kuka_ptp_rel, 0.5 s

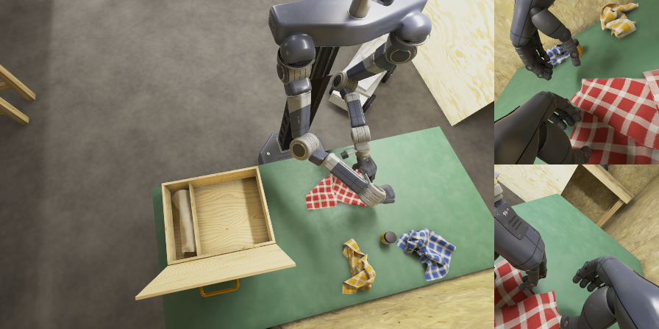R joints -4 51 -36 48 64 -76 -65, 530 75 943, -5 5 -100, -3 100 5, 53, tips 15 12 125, 21 81 125, 4 81 125, -13 81 122, -28 83 109. L joints 58 -23 -75 100 -43 -59 40, 419 67 879, 7 -6 -100, -94 -34 -4, 41, tips 15 -19 124, 21 -75 126, 4 -75 125, -13 -76 122, -28 -78 110. Torso joints 697. Base. Camera 710 -538 2060, -38 9 -92, 24 97 0

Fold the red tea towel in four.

L: PTP_REL {A1 0.60, A2 0.16, A3 -0.44, A4 -0.23, A5 0.66, A6 -0.04, A7 -0.10}
L: GRIP(56.2)
L: SET_thumb({thumb_x 0.0, thumb_y 4.6, thumb_z 0.0})
L: SET_index({index_x 0.0, index_y -3.9, index_z 0.0})
L: SET_middle({middle_x 0.0, middle_y -3.6, middle_z 0.0})
L: SET_ring({ring_x 0.0, ring_y -3.4, ring_z 0.0})
L: SET_little({little_x -0.1, little_y -4.0, little_z 0.1})
